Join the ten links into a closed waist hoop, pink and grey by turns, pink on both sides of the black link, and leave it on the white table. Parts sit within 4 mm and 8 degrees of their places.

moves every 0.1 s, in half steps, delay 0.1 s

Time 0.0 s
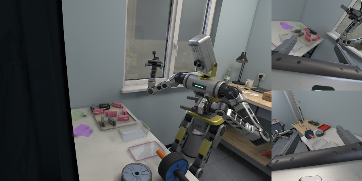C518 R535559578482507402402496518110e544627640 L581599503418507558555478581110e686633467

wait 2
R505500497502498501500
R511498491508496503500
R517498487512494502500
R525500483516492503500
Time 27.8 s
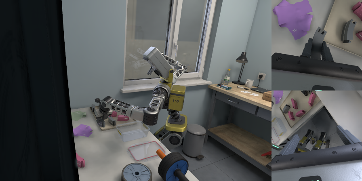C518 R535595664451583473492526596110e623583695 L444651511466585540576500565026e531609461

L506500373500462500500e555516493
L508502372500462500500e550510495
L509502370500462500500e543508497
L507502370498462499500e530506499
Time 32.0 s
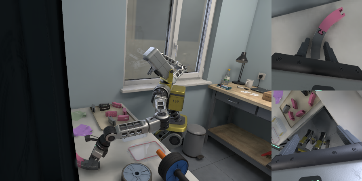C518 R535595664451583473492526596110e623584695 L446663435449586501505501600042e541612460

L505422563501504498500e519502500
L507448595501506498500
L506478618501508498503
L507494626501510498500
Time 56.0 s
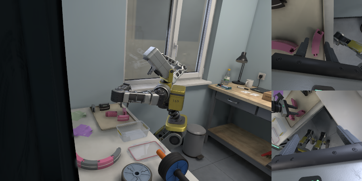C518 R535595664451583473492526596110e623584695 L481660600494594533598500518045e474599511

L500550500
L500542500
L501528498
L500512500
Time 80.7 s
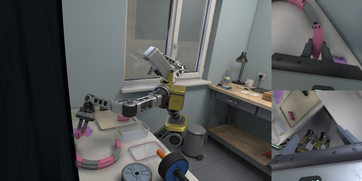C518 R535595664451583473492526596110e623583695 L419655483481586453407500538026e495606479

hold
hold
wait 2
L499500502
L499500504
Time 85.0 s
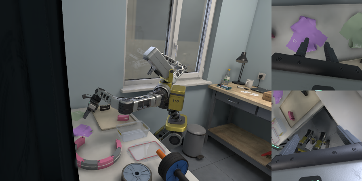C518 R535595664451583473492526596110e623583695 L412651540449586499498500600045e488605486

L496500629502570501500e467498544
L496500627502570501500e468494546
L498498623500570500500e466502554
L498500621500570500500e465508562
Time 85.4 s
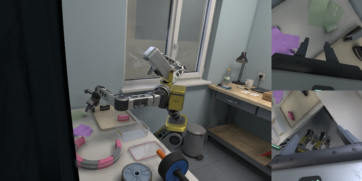C518 R535595664451583473492526596110e623583695 L411651568455586525548500588045e480605497

L499500618500570500500
L500500616500572500500
L503502614500568500500
L502508610501562503500
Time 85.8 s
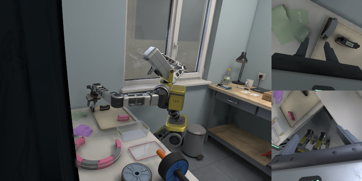C518 R535595664451583473492526596110e623583695 L411651593474586544585499552045e473607514

L501512593501550503500
L501516568499532502500
L500512538499514502500
L499504515500504500500
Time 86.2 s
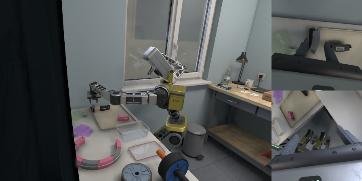C518 R535595665451583473492526596110e623583695 L412654608485586549596500529045e470610530

hold
hold
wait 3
L499500497
hold
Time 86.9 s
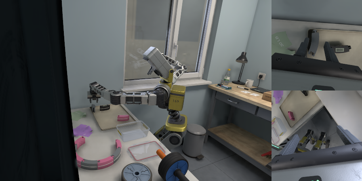C518 R535595664451583473492526596110e623583695 L411654609485586549596500529045e470610530

hold
hold
L500518500
L500536500
L498548499
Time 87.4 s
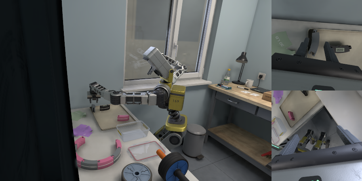C518 R535595664451583473492526596110e623583695 L411657608486586549596500529045e470612530

L498550499
L501546498
L500536500
L500520500
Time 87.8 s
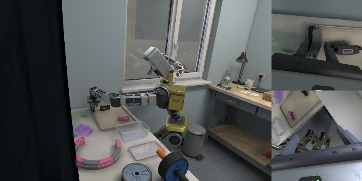C518 R535595664451583473492526596110e623583695 L411666608486586549596500529045e471616531

hold
hold
L500500500500500500460
L500500500500500500460
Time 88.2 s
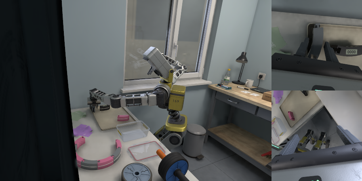C518 R535595664451583473492526596110e623583695 L411668608485586549596500529044e471617531

L500500500500500500460
L500500500500502500490
L500500500500500500490
L502500501500500500490
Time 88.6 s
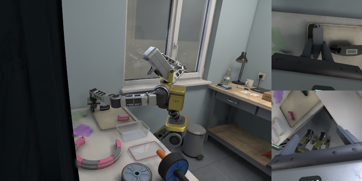C518 R535595664451583473492526596110e623583695 L411668608486586549596500528026e471617531

hold
L500500500
hold
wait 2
L500482500
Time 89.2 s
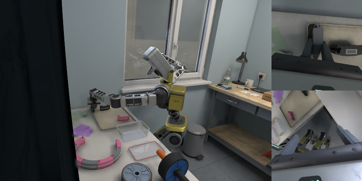C518 R535595664451583473492526596110e623583695 L411668608486586549596500528026e471617531

L501460498
L502432486500492500500
L505418466500482500500
L508434431500466500500
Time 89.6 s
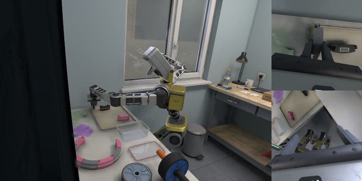C518 R535595665451583473492526596110e623583695 L412656605482586548594500534026e471610526

L514464399500452500500
L519486384500446500500
L521496383500442500500e540482397
L522500381501442498500e545484407
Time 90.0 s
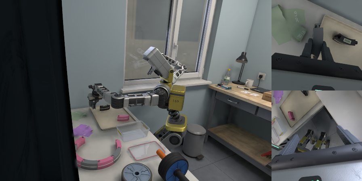C518 R535595664451583473492527596110e623583695 L415651582465586538574501567026e477606502

L521500378501442498500
L521500378501442498500
L523500379500440500500
L523502377500440500500
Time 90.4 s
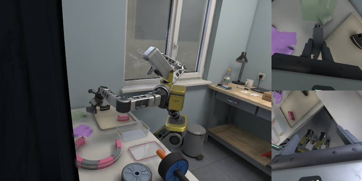C518 R535595664451583473492526596110e623583695 L420651555452585520539500592026e488605486

L523502377498440499500
L523502377499438497500
L523502377500436500500
L526504376500436500500
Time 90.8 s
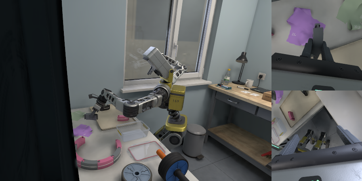C518 R535595664451583473492526596110e623583695 L425651529448586497494500600026e500606475

L527506378500436500500
L527510387501444498500
L525514399500454500500
L519516424498468499500
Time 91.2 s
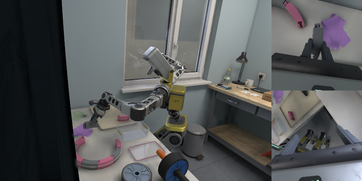C518 R535595664451583473492526596110e623583695 L431653504454586477454499589026e510607469

L512514451498484499500
L506508477500494500500
hold
hold
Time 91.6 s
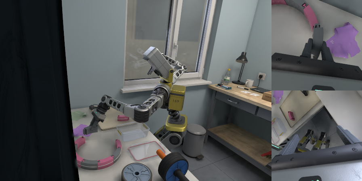C518 R535595664451583473492526596110e623583695 L433655497456586473447500585026e513607467

hold
hold
hold
L499500502
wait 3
L494504492
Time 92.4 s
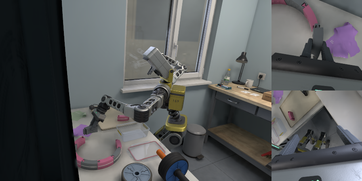C518 R535595664451583473492526596110e623583695 L433655498456586473447500585026e513607467

L488508486
L491512489
L497514497
L500516500
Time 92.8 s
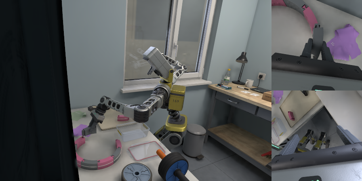C518 R535595664451583473492526596110e623583695 L431657496456586473447500585026e513607467

L500518500
L500524500
L500530500
L500536500
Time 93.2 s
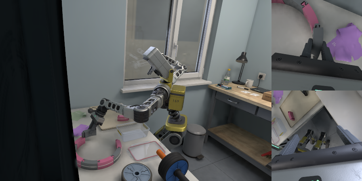C518 R535595664451583473492526596110e623583695 L431662496456586473447500585026e512608467

L500534500
L500528500
L500518500
hold
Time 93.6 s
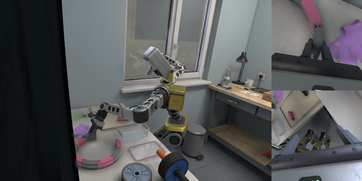C518 R535595664451583473492526596110e623583695 L431669496456586473447500585026e512609468

L500502500
hold
hold
L500500500500500500516
hold
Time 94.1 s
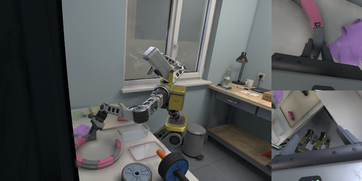C518 R535595664451583473492526596110e623583695 L431669496456586473447500585028e512609468

hold
hold
L500488500
L500468500
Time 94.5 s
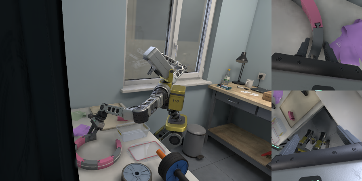C518 R535595664451583473492526596110e623583695 L431668496456586473447500585042e512608468

L504442508500508500500
L510416520500524500500
L518420535500542500500
L524452550501560498500
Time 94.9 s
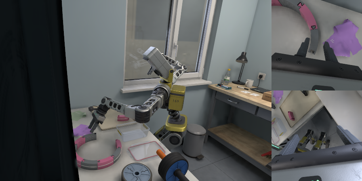C518 R535595664451583473492526596110e623583695 L433653500452586481462499593042e516607466

L528482557501570498503
L531496559501572498500
L533500559499572497500e528504490
L533502559499574497500e519506494
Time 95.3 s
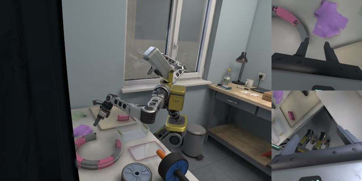C518 R535595664451583473492526596110e623584695 L440651512450586507514500599045e523607463

L535502560501574498500e512506496
L536500558501572498500
L538500559499574497500
L538500559498574499500
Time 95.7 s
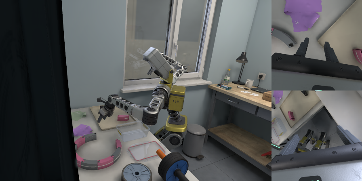C518 R535595664451583473492526596110e623584695 L447651525462587531563500578045e524607463

L538502557498574499500
L539502555498572499500
L540500553498572499500
L540500551498574499500e459494516
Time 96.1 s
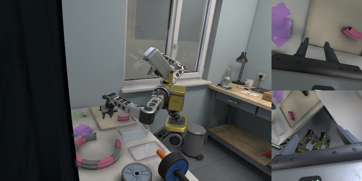C518 R535595664451583473492526596110e623584695 L456651537484588545594500534045e519607465

L540500551498574499500e454490519
Re503496499 L539502548498572499500e450488524
L540502545498572499500
L537498542497572501500
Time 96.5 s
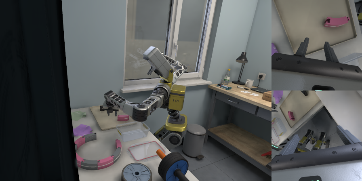C518 R535595664451583473492526596110e624583695 L464651548509589545598500480045e508605470

L536500539498574499500
L534500538500574500500
L532500536499572502500e445492545
L531500535499572502500e447488548
